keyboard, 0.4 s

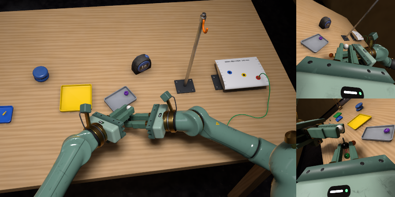R -7 891 498, -93 33 16, 25 27 93, 21. L -14 839 507, 63 22 75, 76 -39 -52, 16. Camera 962, 5 83 55, 100 -6 0

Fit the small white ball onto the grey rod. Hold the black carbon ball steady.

R> x21 L> a2 f12 s2 x15
